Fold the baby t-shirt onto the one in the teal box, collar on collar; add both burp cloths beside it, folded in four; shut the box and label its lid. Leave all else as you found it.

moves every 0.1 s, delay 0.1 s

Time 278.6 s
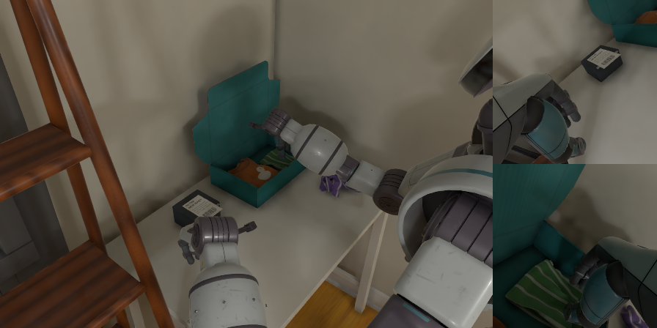C536 R534732587505599509545490589035t521531653i530585654m506586654e615714503 L464715435497600504561505421029t521467653i530417654m506417654e508692303

R480483482499488501500
R482486483499490501500
R486490487499493501500
R492495493
hold
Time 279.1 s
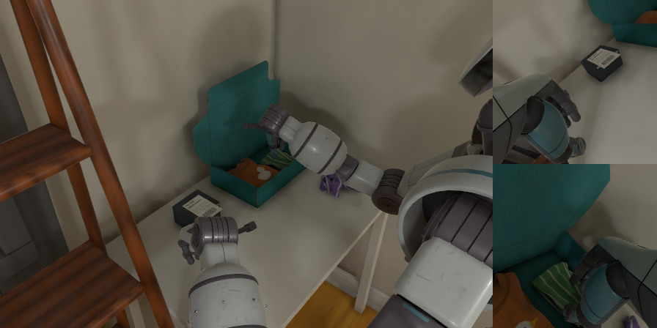C536 R523723578502600509527491596035t521531653i530585654m506586654e613714503 L464715435497600504561505421029t521467653i530417654m506417654e508692303

hold
hold
hold
R505503504500502500500
R511507509500506500500t500501500m500499500
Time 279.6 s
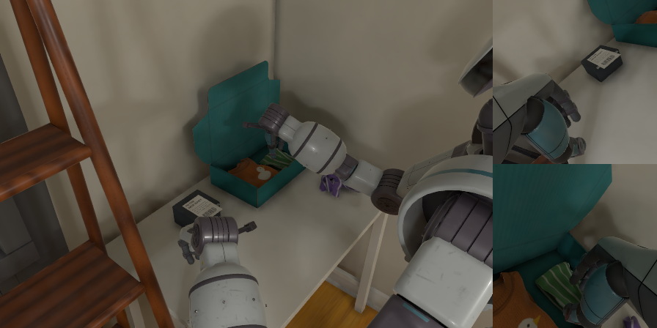C536 R523723578502600508527491596035t521531653i530585654m506586654e613714503 L464715435497600504561505421029t521467653i530417654m506417654e508692303

R518512515499510500500t501502500
R521514517499512500500t501506499i500497499m500498499
R521515517500513500500t500501500i500498500m500499500e504500503
R519515515500514500500t500501500i500499500
R515515513500514500500t500498501i500502501
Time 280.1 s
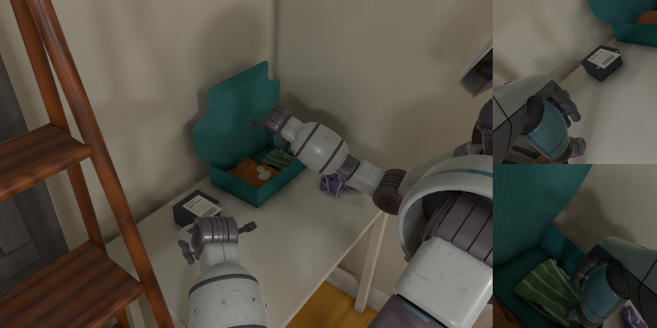C536 R535731587503600507548493587030t522534653i530583654m506584654e615714503 L464715435497600504561505421029t521467653i530417654m506417654e508692303

R511515510500513500500
R507514507500511500500t500504500i500497500m500498500
R505514504500507500500t500501500i500499500m500499500
R503514503500504499500t500503500i500498500
R502515502t500498500i500501500
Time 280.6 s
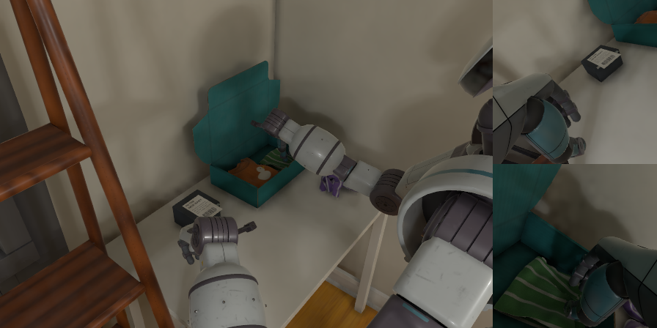C536 R539739590505600505562493578028t522535653i530583655m506583654e612714502 L464715435497600504561505421029t521467653i530417654m506417654e508692303

R500514502500500500500
R501513501t500497500m500501500
R501510501
R500507500m500501500
R500506500
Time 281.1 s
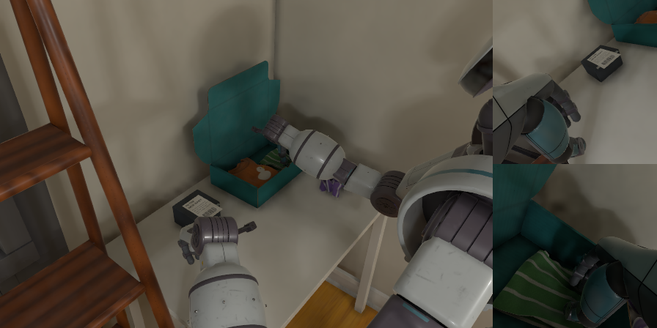C536 R539744591505600505562493578031t521532653i530584654m506584654e612714501 L464715435497600504561505421029t521467653i530417654m506417654e508692303

R500505500t500498500i500502500m500502500
R501503501
Rt500498500
R501502501t500496500i500503500m500503500
R501502502i500502500m500502500
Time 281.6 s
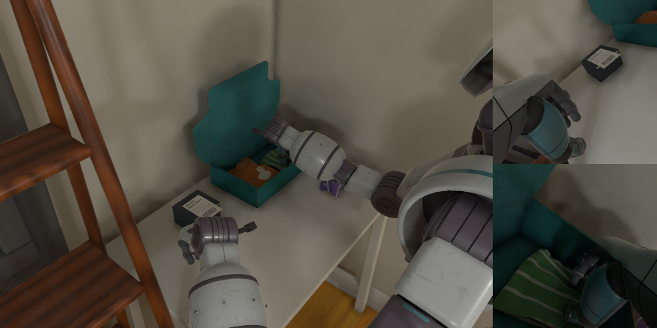C536 R539746591504600505562493578035t521531653i530586654m506586654e613715501 L464715435497600504561505421029t521467653i530417654m506417654e508692303

R502502502t500493500i500504500m500504500
R502502502t501495500i500502500m500502500
R502502502t501492500i500504500m500504500
R502502502t501494501i500502500m500502500
Rt501492501i500504500m500504500
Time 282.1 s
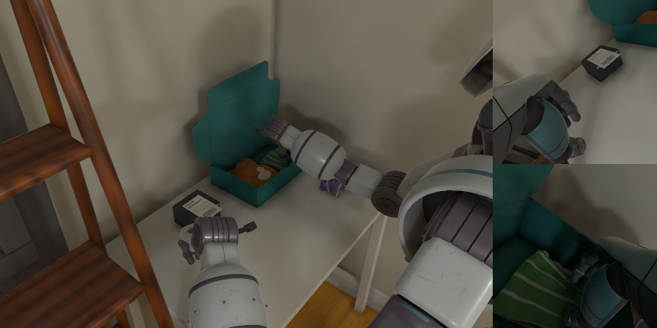C536 R540746592504600505562493578046t521524653i530591655m506590654e613715501 L464715435497600504561505421029t521467653i530417654m506417654e508692303

R501501502i500502500
R501500501t500491500i500503500m500507500
R501498501t500493500i499501500m500506500
R500494499t500493500i499503500m500507500
R498490498i500502500m500505500
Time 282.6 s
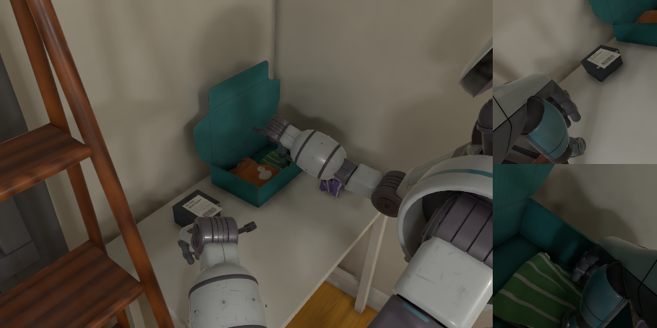C536 R540745592504600505562493578059t522516653i530595655m506596654e613715502 L464716435497600504561505421029t521467653i530417654m506417654e508692303

R497486497t500502500m500504500e499496504
R496483496i500499500m500501500e498496505
R495480496t500508500i500496500m500497500
R494479495t500503500i500501500m500497500
R494479496t500505500i500498500m500499500
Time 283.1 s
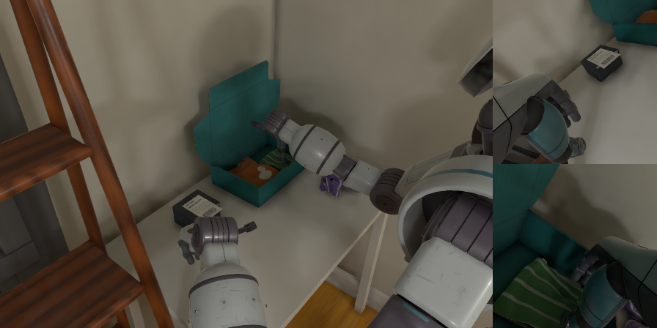C536 R538737590504600505562493578056t522520653i530594655m506598654e612713503 L464716435497600504561505421029t521467653i530417654m506417654e508692303

R495485496t500499500i500503500m500499500
R498493498i500502500
R499497499
hold
hold
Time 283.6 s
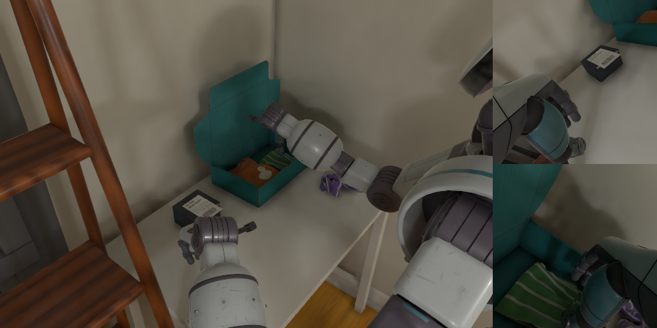C536 R537731589505600505562493578057t522520653i530596655m506597654e610711504 L464715435497600504561505421029t521467653i530417654m506417654e508692303

R499497496500497500500
R497493490501493500500t500501500i500499500m500499500
R496489483502489499500t500504500i500498500
R495487479502487499500t500501500i500499500
R495485477502486499500t500502500i500499500m500499500
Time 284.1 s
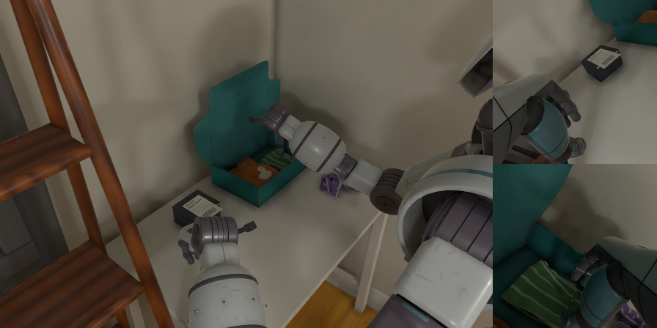C536 R535727584505600508552491585054t522521653i530595655m506596654e612713503 L464715435497600504561505421029t521467653i530417654m506417654e508692303

R495484477502485499500t500506500i500496500m500497500
R495485478502485499500t500501500i500498500m500498500e516506501
R494485478502485500500t500503500i500497500
R495485478501485500500t500499500i500499500m500499500
R495485477501485499500t500501500i500499500
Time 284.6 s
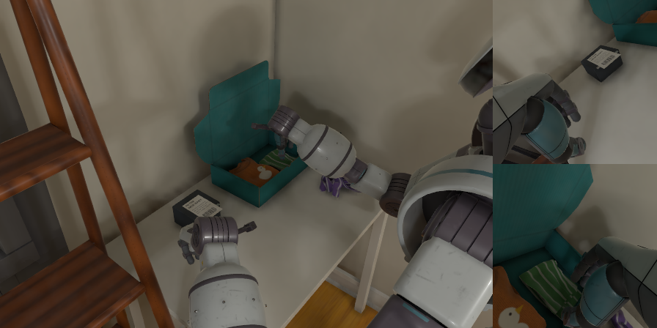C536 R532719572503599513527486595048t522525653i530592655m506593654e620717502 L464715435497600504561505421029t521467653i530417654m506417654e508692303

R494484477502485499500t500502500i500499500
R495486478502486500500t500506500i500496500m500498500
R496488483501489500500t499500500i500500501m500501500
R497491488501492500500i500501500m500499500
R498495493500495500500t500497500
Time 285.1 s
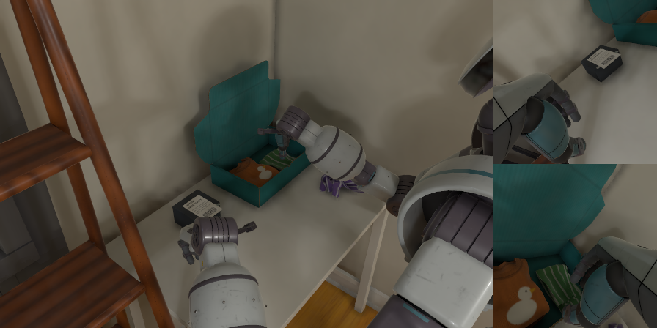C536 R529711562501599517503483598044t521527653i530590655m506592654e625719502 L464715435497600504561505421029t521467653i530417654m506417654e508692303

Rt500499500
hold
hold
R505501496500500500500
R512501492500499500500e513504500
R520503487500498500500e522507499
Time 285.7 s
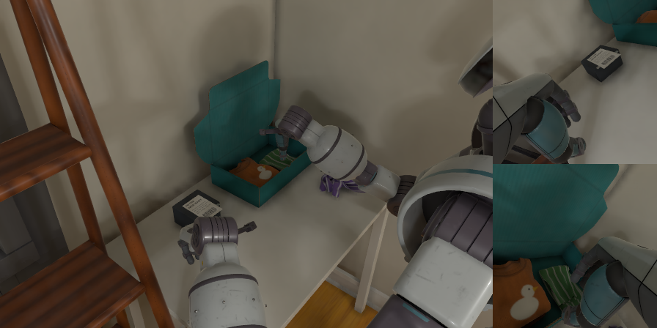C536 R529711559500599517500483599046t521525653i530591655m506591654e628720502 L464716435497600504561505421029t521467653i530417654m506417654e508692303

R526504485500497500500
R528506485500497500500
R528506486500497500500
R527507487500497499500
R527508489499497499500
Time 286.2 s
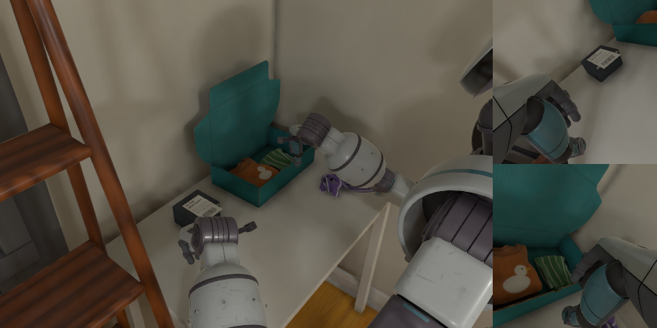C536 R541713552499598518496482598046t521525653i530591655m506591654e640724499 L464715435497600504561505421029t521467653i530417654m506417654e508692303

R526508491499497499500e531505496
R526509492499498500500e532503497
R527510494499498500500e532503496
R528511497499497499500
R528512499498497499500
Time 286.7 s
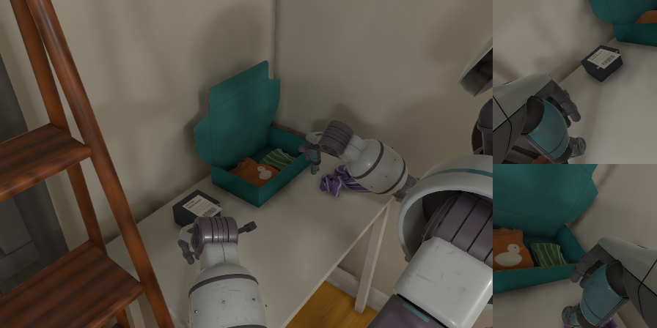C536 R557718547498599516490483598046t521525653i530591655m506591654e661727495 L464716435497600504561505421029t521467653i530417654m506417654e508693303

R529512502498497500500
R529514503499497500500
R528514505499497500500
R523512505
R517509505499499499500
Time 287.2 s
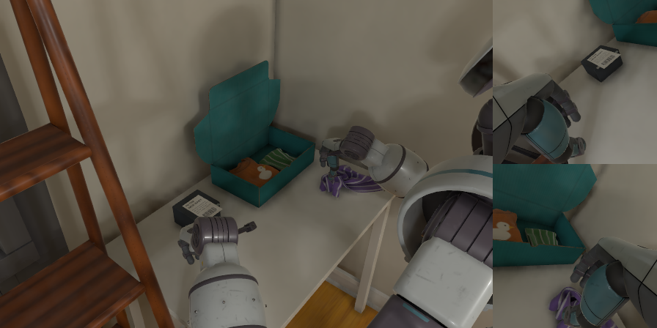C536 R571724547498599514485486598046t521525653i530591655m506591654e677727491 L464715435497600504561505421029t521467653i530417654m506417654e508692303

R509505503
hold
hold
hold
R502505498500502500500i500499500m500499500
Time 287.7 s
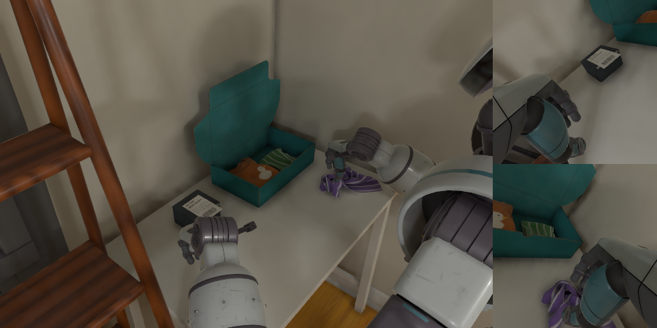C536 R575727549498599513484487598046t521525653i530591655m506591654e682726490 L464715435497600504561505421029t521467653i530417654m506417654e508692303

R504510496499504500500t500501500e502502494
R507516493498507500500t500503500i500498500e501505489
R508518493497510500500t501507499i500496500m500499500e499507485
R508520492497511500500t500501500i500499500m500500501
R507517494497511500500t500504500i500498500m500498500
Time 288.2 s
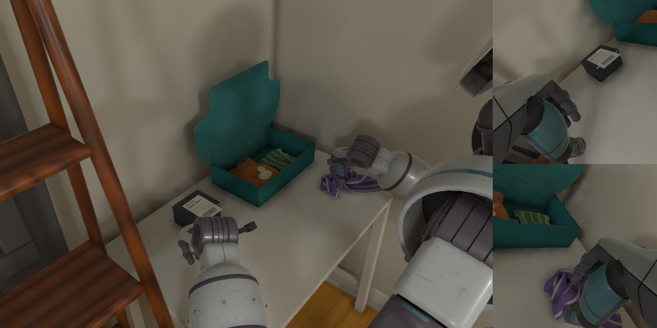C536 R579735545499600510497490599039t522530653i530588655m506590654e682729484 L464715435497600504561505421029t521467653i530417654m506417654e508692303

R505516496497510499500t499498500i500501500
R502514498498508499500
R501513499499505499500
R500512500t500499500
R500511500
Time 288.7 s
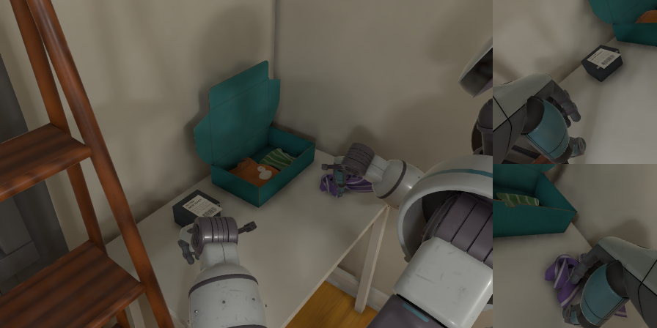C536 R580742544501600506509493599040t521528653i530588655m506588654e679732479 L464716435497600504561505421029t521467653i530417654m506417654e508692303

R500511500
R500509500
R500507500
R500505500
R500504500e503499501
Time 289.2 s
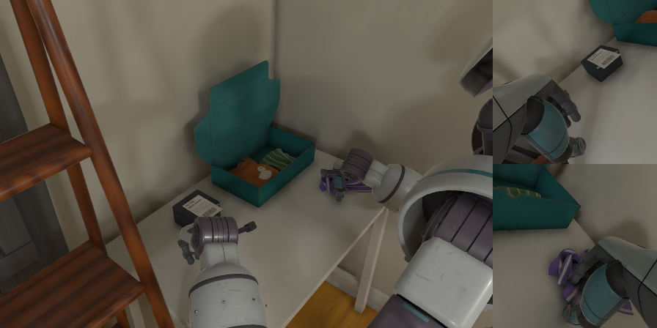C536 R580747544501600507509493599040t521528653i530588655m506588654e680732477 L464715435497600504561505421029t521467653i530417654m506417654e508692303

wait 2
Rt500501500i500499500m500499500
Rt501503500i500498500
R500502500t501508499i500495499m500498500
Rt501515497i500490498m500496499
Rt502521495i500486497m500493498
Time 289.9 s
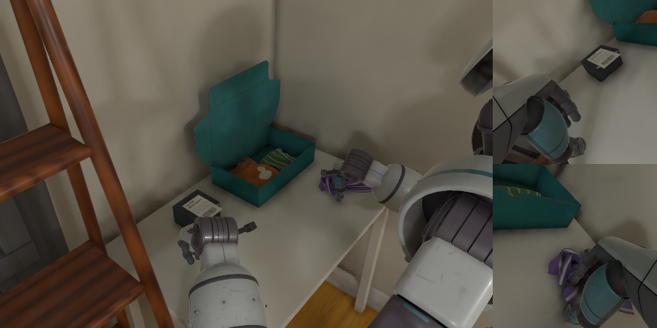C536 R580747544501600506509494599036t521530653i530586654m506587654e681732477 L464716435497600504561505421029t521467653i530417654m506417654e508692303

Rt501511498i500493499m500495499
R500501500i500497500m500497500
Rt499497502m500498501
R500501500i500500501
Rt499496502i500501501
Rm500498500
R500502500t500498501
Ri500500501
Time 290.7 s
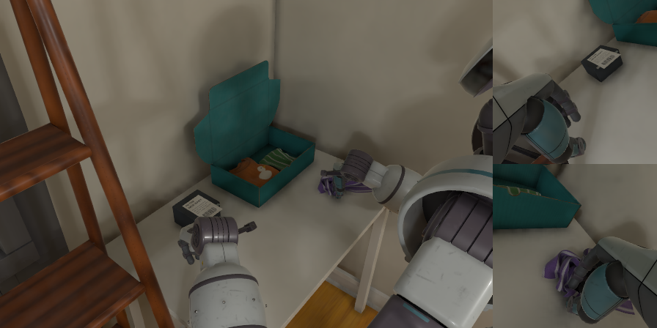C536 R580747544501600507509493599014t522543652i530576653m506579654e681732477 L464715435497600504561505421029t521467653i530417654m506417654e508692303

Rt500503499i500498500m500498500
Rt500505499i500496500m500497500
Rt501512497i500493498m500495499
Rt501514495i500490497m500494498
Rt501513495i500490496m500494498
Rt501511496
Ri499491497
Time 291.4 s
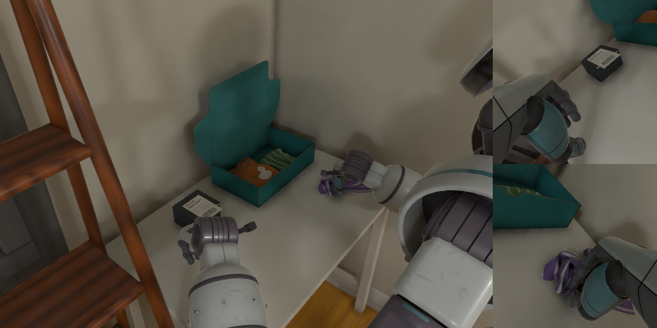C536 R580747544501600507509493599000t523552649i530571653m506570652e681732477 L464716435497600504561505421029t521467653i530417654m506417654e508692303

Rt501511496i499490497m500498500
Rt501511496
Rt501512496i500489497m500498500
Ri500488496m500498500
Rt502513496
Rt502514495i500487496m500498500
hold
Ri499486495m500497499
Rt501515494i499486495
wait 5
Ri499486495
R500502500
R500501500500499500500
R499499500
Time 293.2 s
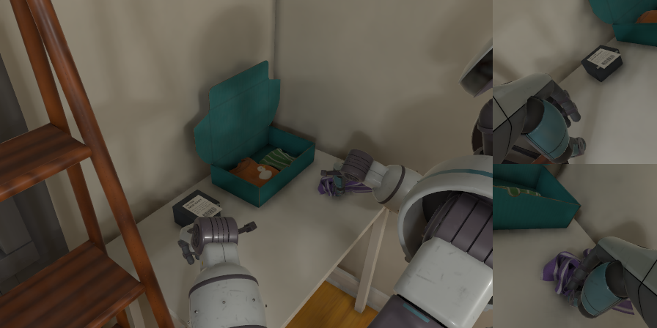C536 R580747544501600507509493599000t522552651i530570654m506566652e681732477 L464715435497600504561505421029t521467653i530417654m506417654e508692303

R499496499501498500500
R498492498501497500500t502516494
R497488498501497500500
R496485498501498500500m500497499
R496483497501498500500i500485494
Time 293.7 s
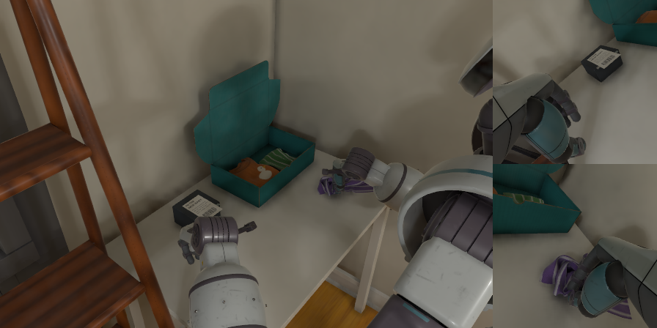C536 R579743543501600509505491599000t522553651i530570654m506566652e681731478 L464715435497600504561505421029t521467653i530417654m506417654e508692303

R496481497500497500500e495498509
R496480497500497500500e495497511
R497483498
R497487498501499500500
R498493499
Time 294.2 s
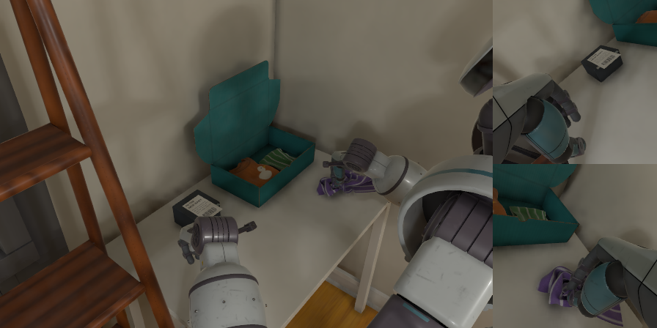C536 R577733542500599510501490599000t523553651i531570654m506565652e678730483 L464715435497600504561505421029t521467653i530417654m506417654e508692303

hold
hold
hold
R499494499500499500500 L500500500501500499500
R498487498501497500500 L501500501t500501500m500499500
R496479498502496500500 L502500501502500498500
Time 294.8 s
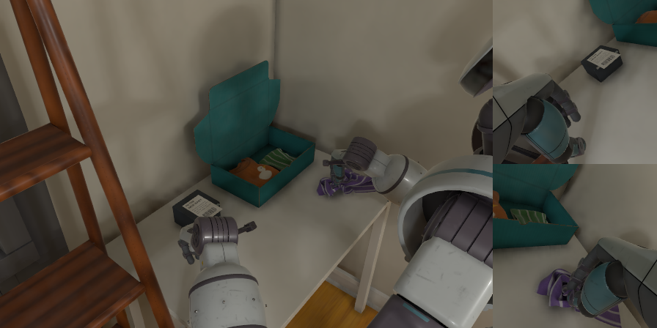C536 R577731542500599510500490599000t523553651i531570654m506565652e677730483 L464715435497600504561505421029t521467653i530417654m506417654e508692303

R495474497503495500500 L503500502502499497500t500502500i500499500m500499500
R494472496503495501500e494495515 L503499502502499497500
R493472495503494501500 L503499502502499497500m500499500
R493472495503494501500 L504499503502500497500
R493472494503494500500 L504500503502500497500i500499500m500499500
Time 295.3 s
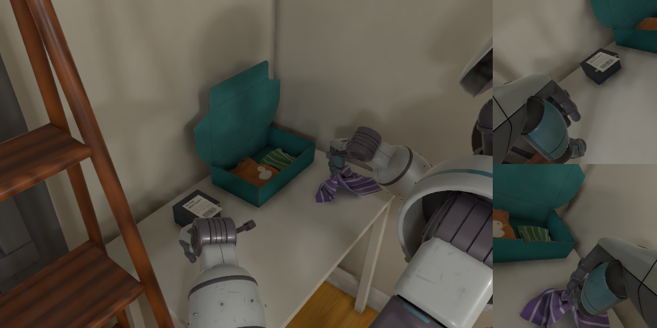C536 R573717540498599516490484598000t523553651i531570654m506565652e674728491 L466715436502600508563505422032t521469653i530416654m506416654e509694303

R492474494503495500500 L505499503502499497500
R491474494503495501500 L505499503502499496500t500501500m500499500
R491475494503494501500 L506499503502500496500
R491474493504494500500e488493515 L506499503502500497500i500499500m500499500
R491475493504494500500e487493515 L506499503503499497500
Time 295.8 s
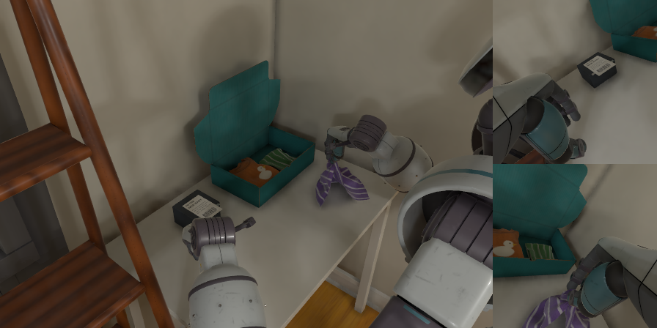C536 R569702537495597522480478595000t523553651i531570654m506565652e667725498 L469715438509599511563503423034t521469653i530415654m506414655e510695304

R490475493503494501500e486494513 L506499503503499496500t501502500i500498500m500499500
R489477492503494502500e485495511 L506499503504499495500m500499500
R488476492503494502500e485494510 L506497504505498494500t500502500m500498500
R488476491504493502500e485494509 L508499504505498493500i500499500
R487475490504493502500e484494509 L509497505506499494500t500502500i500498500m500498500
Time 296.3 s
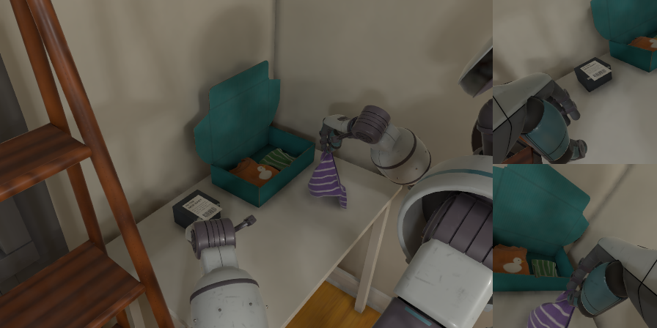C536 R563691534491596527472471592000t523553651i531570654m506565652e661723503 L473714440516597518565503424038t521471653i530413654m506413655e512697304

R487477490504493502500e482495509 L511499505506499494500
R486476489504493502500e480494509 L511498505505498493500t500502500m500498500
R485477488503493502500e480494508 L511498505505498493500t500502500i499499500
R484477488503494502500e480493508 L510496506505499494500t500502500i499498500m500498500
R484479488504494502500e480493507 L512498505505499493500t500502500i500498500
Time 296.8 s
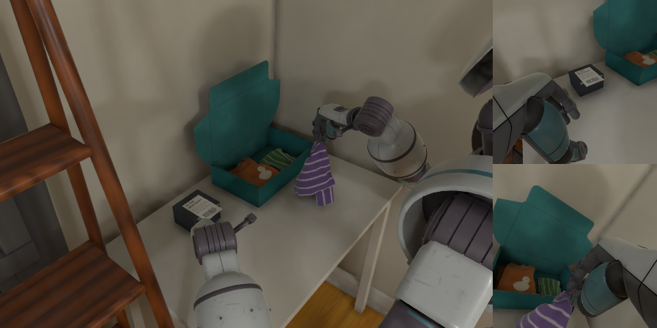C536 R555677529484593533461464585000t523553651i531570654m506565652e651719508 L479712443527592527568502426042t521473653i530411654m506410655e516701304

R484480488504493502500e481494506 L512498505506498493500t500502500i500498500
R484481487504493502500e482495505 L511498505506498493500t500502500i500498500m500499500
R484481486504493503500e482494504 L511497506506499494500m500498500
R484484486503493503500e483495503 L511498506506499494500t500502500i500498500
R484485486503493502500 L510499505506498493500m500498500
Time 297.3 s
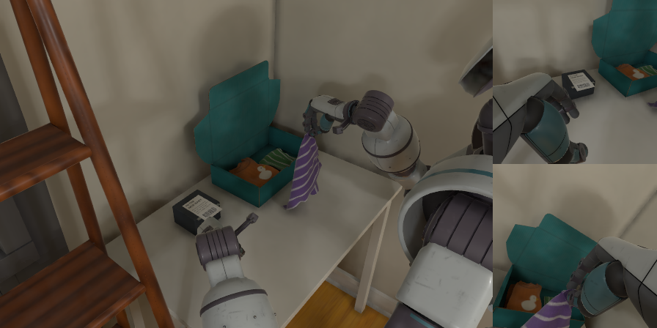C536 R546667522477590537453456576000t523553651i531570654m506565652e640716512 L485711446537585537570501428048t521476653i530408654m506408655e521705305

R483486485502494501500 L509499504507498492500
R482486485501494501500 L509499504509498492500t500501500i500499500
R482488484500493501500 L509500503509498492500
R482488484500493501500 L508499503509498492500t501501500
R482488483500494501500 L509499504510498491500
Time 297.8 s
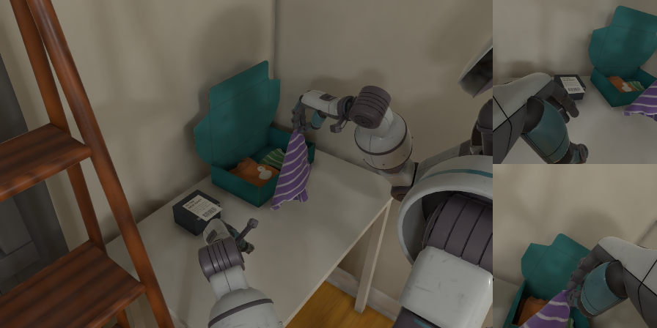C536 R535658514470588537444453568000t523553651i531570654m506565652e627712512 L491710449548572550572501431051t521478653i530406654m505406655e531712305

R481489482501494501500e479493499 L509500504510498491500t500502500i500499500m500499499
R480490481501493501500e480493498 L508500504510497492500
R480491481500493501500e480494496 L508500504509497492500m500498500
R480492481500494501500 L508501504509498492500
R480492481500494501500 L508500504509498492500
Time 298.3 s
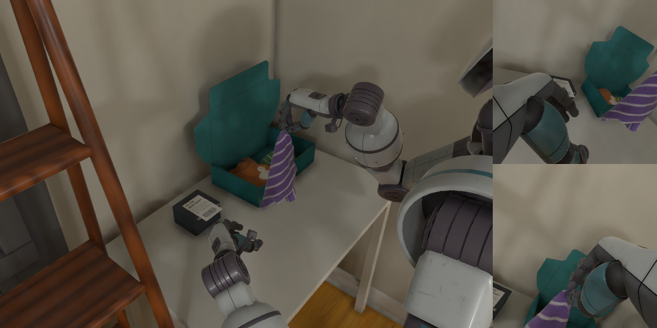C536 R526653505465587534438451562000t523553651i531570654m506565652e617710511 L496709452555556562575501434054t521479653i530405654m505405654e541717305

R483495484500495501500 L506500503508498493500
R488496489500496501500 L505500502506499495500
R494499494
hold
R500500500
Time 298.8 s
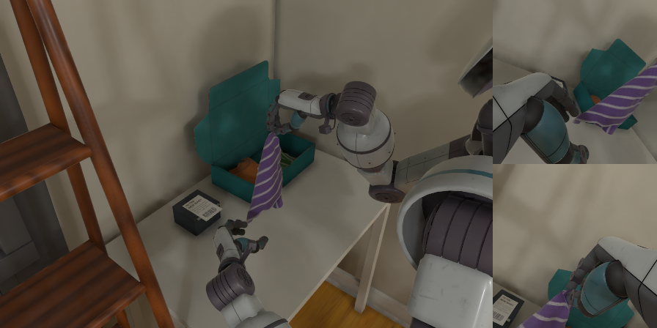C536 R518651498462587532434450556000t523553651i531570654m506565652e610708509 L499709453559542569576500435054t521479653i530405654m505404654e549721306

hold
hold
hold
hold
hold
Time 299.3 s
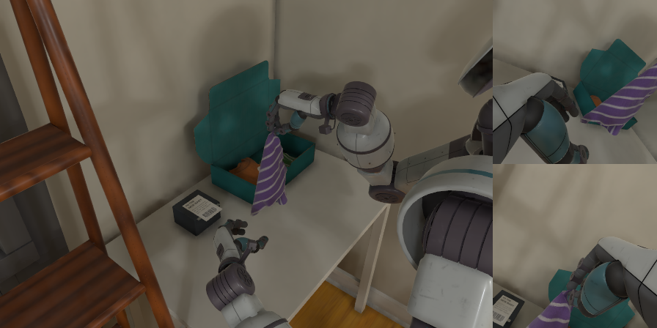C536 R518651498462587532434450556000t523553651i531570654m506565652e610708508 L499709453559542569576500435054t521479653i530405654m505404654e549721306

hold
hold
hold
hold
hold
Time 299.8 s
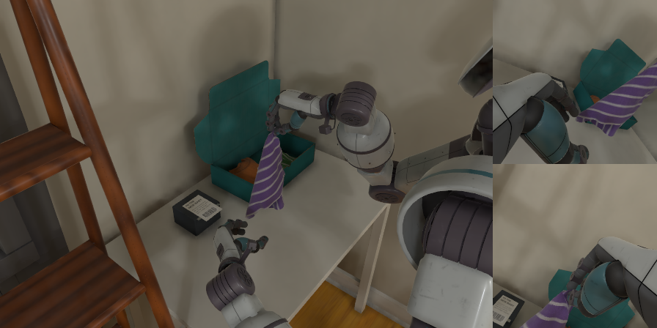C536 R518651498462587532434450556000t523553651i531570654m506565652e610708508 L499709453559542569576500435054t521479653i530405654m505404654e549721307

hold
hold
hold
hold
hold
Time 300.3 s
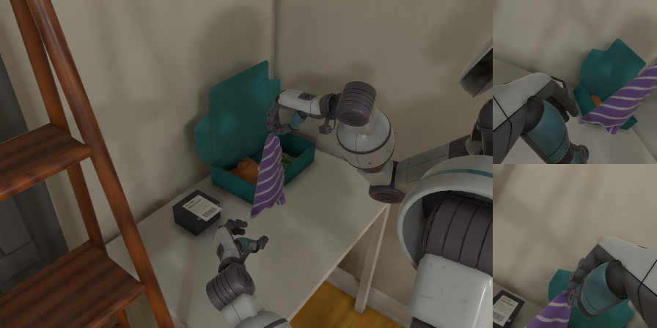C536 R518651498462587532434450556000t523553651i531570654m506565652e610708508 L499709453559542569576500435054t521479653i530405654m505404654e549721307

hold
hold
hold
hold
hold
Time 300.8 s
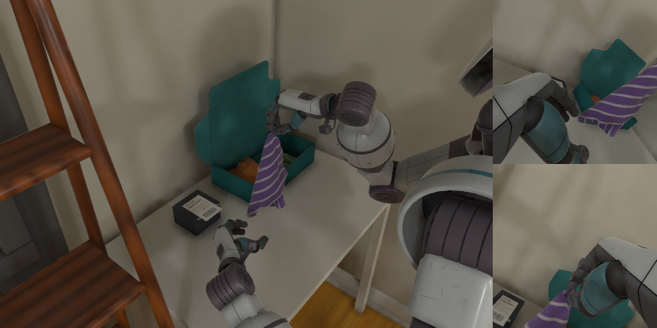C536 R518651498462587532434450556000t523553651i531570654m506565652e610708508 L499709453559542569576500435054t521479653i530405654m505404654e549721307

hold
hold
hold
hold
hold
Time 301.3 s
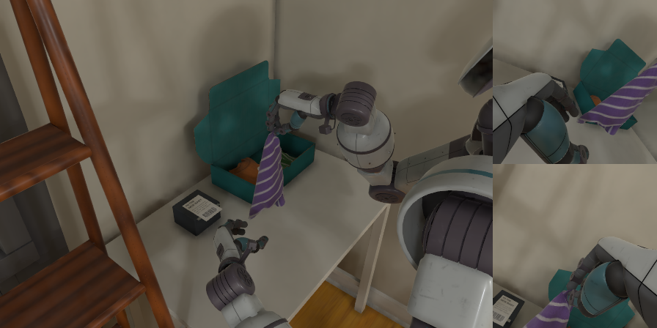C536 R518651498462587532434450556000t523553651i531570654m506565652e610708508 L499709453559542569576500435054t521479653i530405654m505404654e549721307

hold
hold
hold
hold
hold
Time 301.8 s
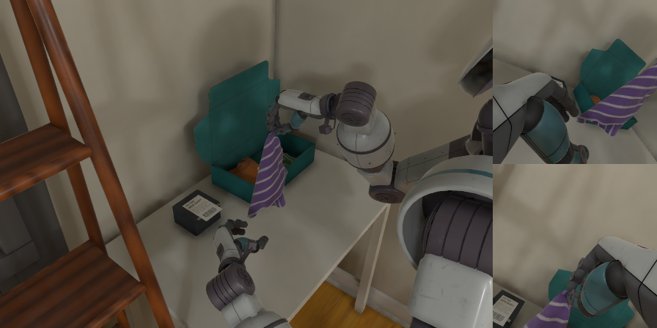C536 R518651498462587532434450556000t523553651i531570654m506565652e610708508 L499709453559542569576500435054t521479653i530405654m505404654e549721307

hold
hold
hold
hold
hold
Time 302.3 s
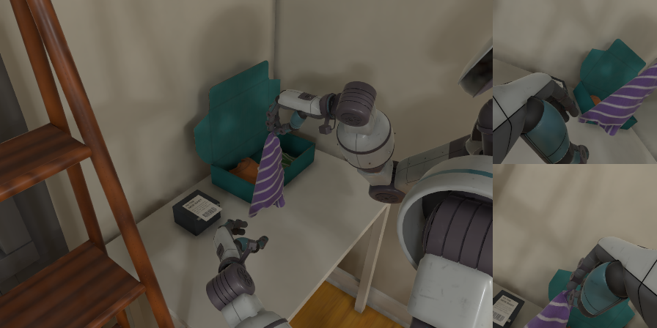C536 R518651498462587532434450556000t523553651i531570654m506565652e610708508 L499709453559542569576500435054t521479653i530405654m505404654e549721307

hold
hold
hold
hold
hold
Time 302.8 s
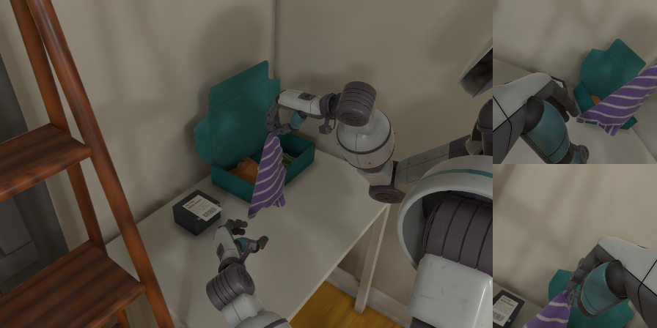C536 R518651498462587532434450556000t523553651i531570654m506565652e610708508 L499709453559542569576500435054t521479653i530405654m505404654e549721307

hold
hold
hold
hold
hold
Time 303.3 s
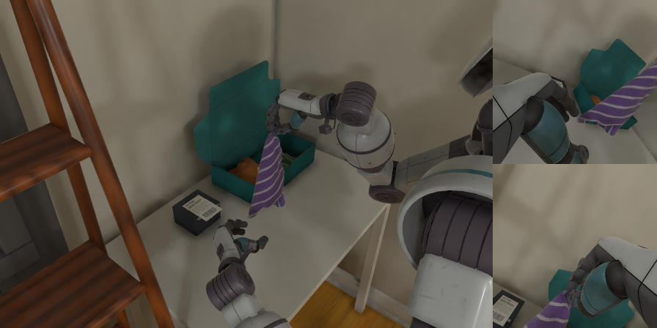C536 R518651498462587532434450556000t523553651i531570654m506565652e610708508 L499709453559542569576500435054t521479653i530405654m505404654e549721307

hold
hold
hold
hold
hold
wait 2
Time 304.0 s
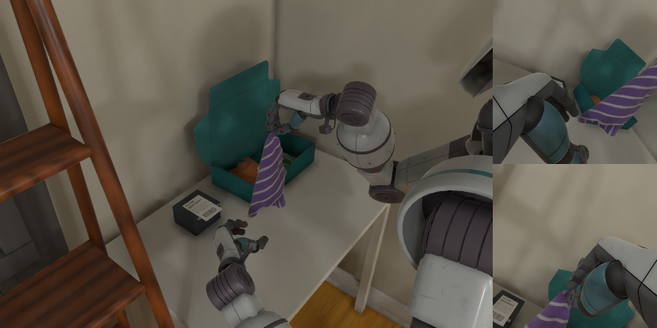C536 R518651498462587532434450556000t523553651i531570654m506565652e610708508 L499709453559542569576500435054t521479653i530405654m505404654e549721307

hold
hold
hold
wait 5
R500500500501498500500
R501500500501495500500
